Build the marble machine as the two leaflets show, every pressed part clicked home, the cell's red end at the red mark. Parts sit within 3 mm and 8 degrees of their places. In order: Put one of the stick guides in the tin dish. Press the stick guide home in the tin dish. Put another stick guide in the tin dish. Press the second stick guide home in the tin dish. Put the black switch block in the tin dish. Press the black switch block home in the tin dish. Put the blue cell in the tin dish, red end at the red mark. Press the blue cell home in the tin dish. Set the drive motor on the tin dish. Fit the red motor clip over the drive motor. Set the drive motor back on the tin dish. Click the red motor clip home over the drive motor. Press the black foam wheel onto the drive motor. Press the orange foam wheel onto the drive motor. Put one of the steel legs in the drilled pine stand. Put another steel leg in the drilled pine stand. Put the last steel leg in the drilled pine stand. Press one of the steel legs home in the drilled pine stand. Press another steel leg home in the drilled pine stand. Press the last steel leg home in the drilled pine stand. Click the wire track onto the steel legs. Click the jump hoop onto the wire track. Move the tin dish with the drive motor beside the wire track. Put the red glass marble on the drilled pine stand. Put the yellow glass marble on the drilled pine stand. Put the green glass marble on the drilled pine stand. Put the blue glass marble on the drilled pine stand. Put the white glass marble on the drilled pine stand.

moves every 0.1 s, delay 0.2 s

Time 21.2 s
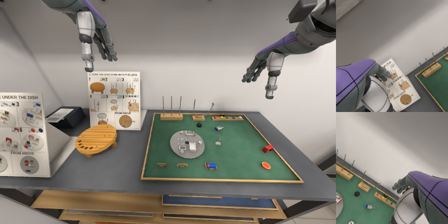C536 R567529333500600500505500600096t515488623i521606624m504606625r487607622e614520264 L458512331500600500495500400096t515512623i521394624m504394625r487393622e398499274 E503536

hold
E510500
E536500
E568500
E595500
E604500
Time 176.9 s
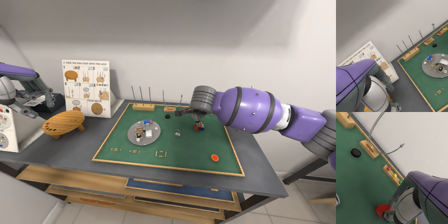C539 R537589348518598499506500600004t515533624i516559626m507545563r490543555e595543286 L418540311500600500485500401016t515475624i515431626m507456574r490460566e375524232 E500539

R510501499500501519500
R510502500500501519500
R509502500501500517500
R509502500501500516500
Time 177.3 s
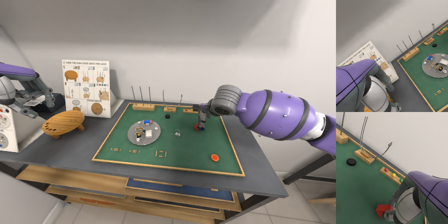C539 R540589348490599500507501600004t515533624i516559626m507545563r490543555e605545276 L418540311500600500485500401016t515475624i515431626m507456574r490460566e375524232 E500539

R508501499501501515500
R507500500501501513500
R506499500501500512500
R506498499501500513500e510496486
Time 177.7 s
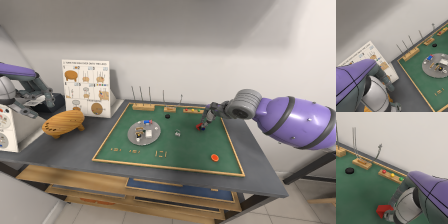C539 R543589348465594502507501600004t515533624i516559626m507545563r490543555e612546268 L418540311500600500485500401016t515475624i515431626m507456574r490460566e375524232 E500539

R507496499501500515500
R507495500501501516500
R508495500500501517500
R507495499501500517500
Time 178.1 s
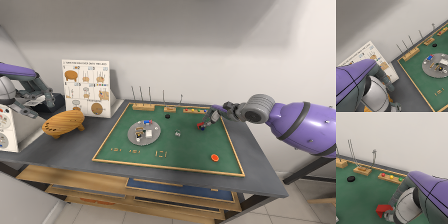C539 R545587347445584503507501600004t515533624i516559626m507545563r490543555e616545261 L418540312500600500485500401016t515475624i515431626m507456574r490460566e375524232 E500539

R506497499501500517500
R506498499501501516500
R504499500501501512500
R503500500500500509500
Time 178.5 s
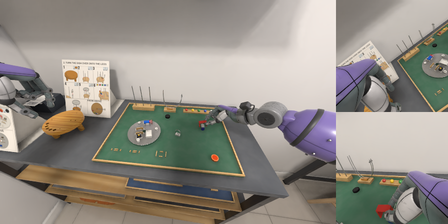C539 R547585347427568504508502600004t515533624i516559626m507545563r490543555e618546256 L418540312500600500485500401016t515475624i515431626m507456574r490460566e375524232 E500539

R502500500500500505500
hold
hold
hold
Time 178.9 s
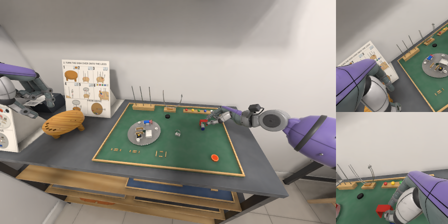C539 R548585347421561505508502600004t515533624i516559626m507545563r490543555e619547255 L418540311500600500485500401016t515475624i515431626m507456574r490460566e375524232 E500539

R490502482
R480505465501500500500
R476511455502500501500
R477515457
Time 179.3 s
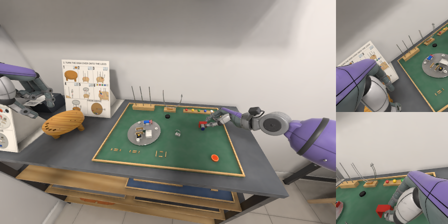C539 R542586337421561506508500600004t515533624i516559626m507545563r490543555e621545251 L418540312500600500485500401016t515475624i515431626m507456574r490460566e375524232 E500539

R485511473
hold
R499500499
hold
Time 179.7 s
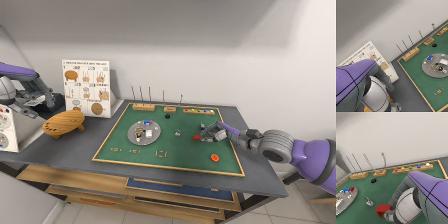C539 R537590328421561506508500600004t515533624i516559626m507545563r490543555e622547245 L418540312500600500485500401016t515475624i515431626m507456574r490460566e375524232 E500539

R500500500
hold
R500502501
R500504500
R500506500
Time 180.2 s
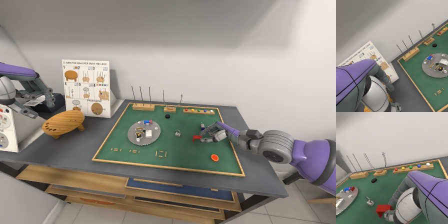C539 R537590328421561506508500600004t515533624i516559626m507545563r490543555e622547246 L418540312500600500485500401016t515475624i515431626m507456574r490460566e375524232 E500539

R500508500501500500500
R500507500
R500505500t501513496i502486495
Rt501504499i501495499
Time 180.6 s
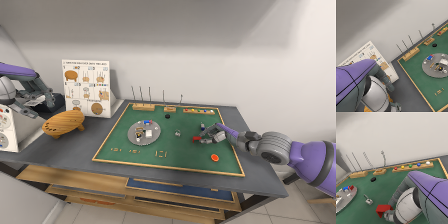C539 R537593328421561507508499600004t515533624i516559626m507545563r490543555e622548245 L418540312500600500485500401016t515475624i515431626m507456574r490460566e375524232 E500539

Rt500499500i500501500
Rt500499500i500501500
Rt500499500i500502500
Rt500498500i500502500
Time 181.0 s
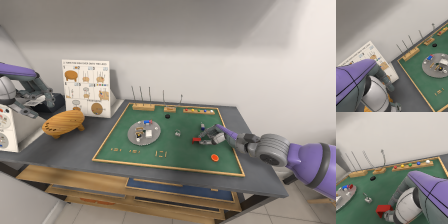C539 R537594328421561507508499600006t515531624i516560626m507545563r490543555e622549246 L418540312500600500485500401016t515475624i515431626m507456574r490460566e375524232 E500539

Rt500495499i499507499m500500502r500499502
Rt500493500i499507499r500499505
Rt500496500m500499507r500497506
Ri500502500m500499504r500498507
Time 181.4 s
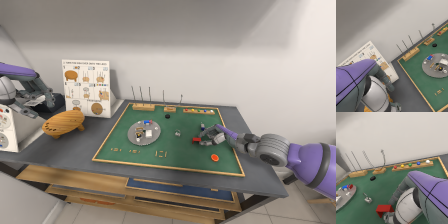C539 R537594328421561507508499600015t515526624i515567625m507545564r490542559e622549245 L418540312500600500485500401016t515475624i515431626m507456574r490460566e375524232 E500539

Rm500499507r500499505
Rm500500505r500500504
Rm500500505
hold
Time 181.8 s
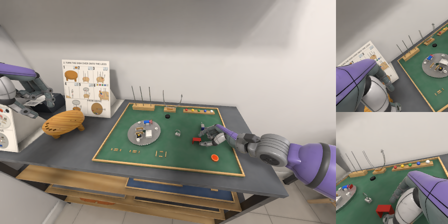C539 R537594328421561507508499600016t515525624i515568625m507543571r490540565e622549245 L418540312500600500485500401016t515475624i515431626m507456574r490460566e375524232 E500539

hold
R503494500
R507488500t500499500i500501500
R510485501501497498500
R510485503502494496500
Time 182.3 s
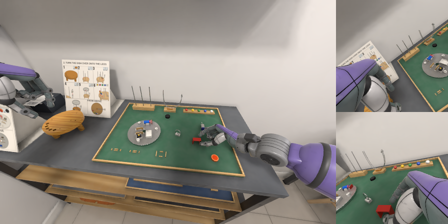C539 R538592328421561507508499600016t515525624i515568625m507544574r490540566e622546245 L418540311500600500485500401016t515475624i515431626m507456574r490460566e375524232 E500539

R508490506504490494500
R505496509506485492500
R503499510507482490500
R503499513510478488500
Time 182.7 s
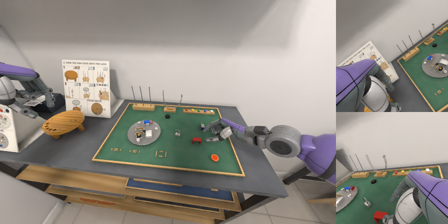C539 R542587329425566501496495600017t515524624i515569625m507544574r490540566e623542247 L418540312500600500485500401016t515475624i515431626m507456574r490460566e375524232 E500539

R504499515512473485500e489509524
R504499515512471484500e487507528
R504499516513471483500e484506531
R504500516513470483500e482504531
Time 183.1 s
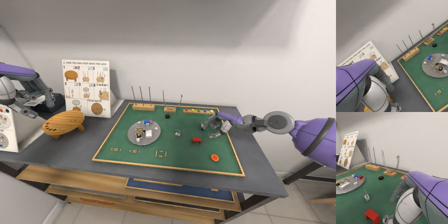C539 R545587335445582486454484587017t515524624i515569625m507544574r490540566e618545257 L418540311500600500485500401016t515475624i515431626m507456574r490460566e375524232 E500539

R504500515513470483500
R504500515513470483500
R504500515513471483500
R504500514512472483500
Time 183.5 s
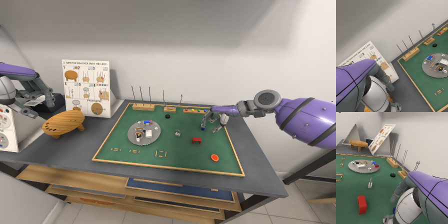C539 R547588342474595485418486555017t515524624i515569625m507544574r490540566e610547270 L418540312500600500485500401016t515475624i515431626m507456574r490460566e375524232 E500539

R504501512511473484500
R503501509509479487500
R502500507506486491500
R501500503503493496500
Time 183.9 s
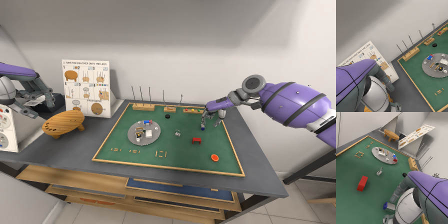C539 R550589348500600496402500518017t515524624i515569625m507544574r490540566e602545280 L418540311500600500485500401016t515475624i515431626m507456574r490460566e375524232 E500539

R500500501
hold
hold
R500504500
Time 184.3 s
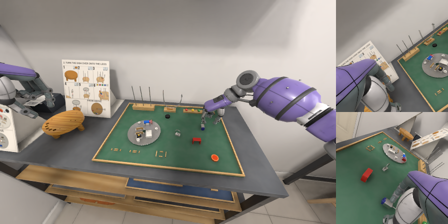C539 R550588349504600499401504512017t515524624i515569625m507544574r490540566e600544282 L418540312500600500485500401016t515475624i515431626m507456574r490460566e375524232 E500539

R500508500e501499499
R500509500
R500506500
R499505499
